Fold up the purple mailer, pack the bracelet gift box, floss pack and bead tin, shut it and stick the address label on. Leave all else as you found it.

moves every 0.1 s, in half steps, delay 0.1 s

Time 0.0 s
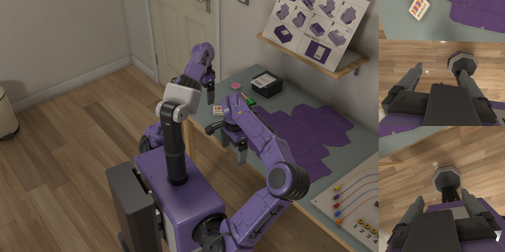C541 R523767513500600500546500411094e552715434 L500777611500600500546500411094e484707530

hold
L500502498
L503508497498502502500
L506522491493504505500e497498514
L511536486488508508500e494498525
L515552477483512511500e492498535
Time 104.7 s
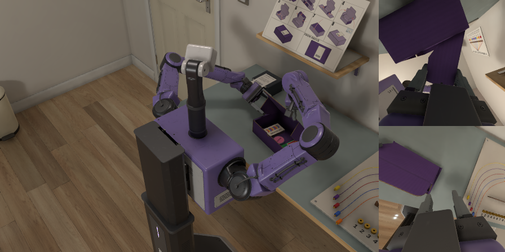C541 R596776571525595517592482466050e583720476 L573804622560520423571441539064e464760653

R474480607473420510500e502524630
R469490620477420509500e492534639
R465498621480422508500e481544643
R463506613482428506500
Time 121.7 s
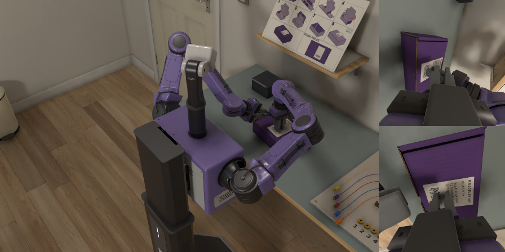C541 R582820602500600500588500548015e588749520 L568802609572556540549417527013e476723633

hold
hold
hold
R504464493500502500540 L502500500500500500540
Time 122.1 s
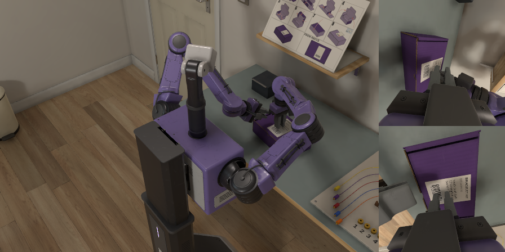C541 R581815602500600500588500548015e587746520 L568802609572556540549417527013e476723633

R510430475500506500540e505468470 L500500500500500500540
R524420440500518500524 L500500498500500500532
R536440402500528502500 L498500498
R546458375500534502500e531456378
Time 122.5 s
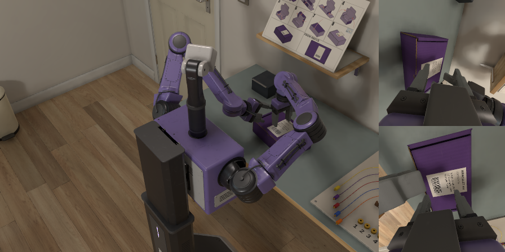C541 R583806598500600500590500545060e588741515 L568803610573556540549417527059e476723633

R548466367500536502500e527466369
R544472377498534500500e519478379
R538476394498530500500
R523486431498520502500
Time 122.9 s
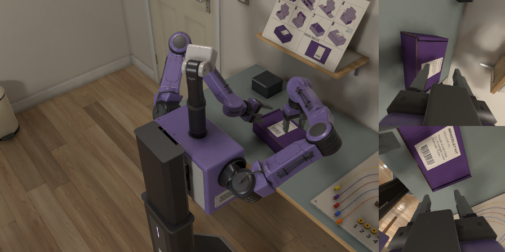C541 R592799576500600501597500524060e593735492 L568803609572556540549417527060e476724633

R511494468
hold
hold
R500500500
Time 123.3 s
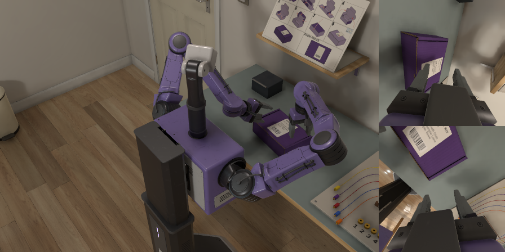C541 R595797567499600501599500516060e593734483 L568803609572556540549417527060e476723633

hold
hold
hold
hold
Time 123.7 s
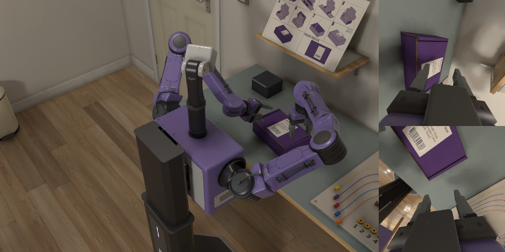C541 R595797567499600500599501516060e593733483 L568803609572556540549417527060e476723633

hold
hold
hold
hold
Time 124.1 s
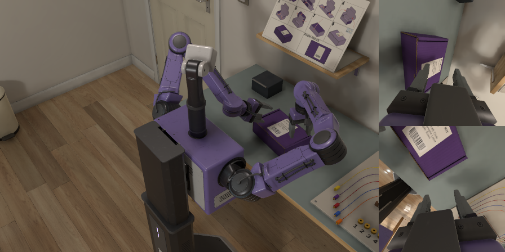C541 R595797567499600500599501516060e593733483 L568803609572556540549417527060e476723633

hold
hold
hold
hold
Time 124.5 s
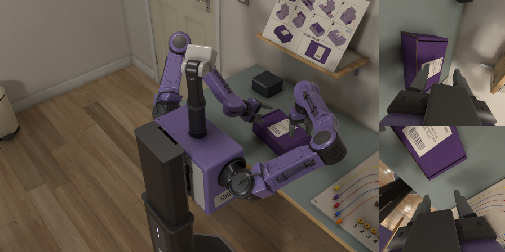C541 R595797567499600500599501516060e593733483 L568803609572556540549417527060e476723633

done
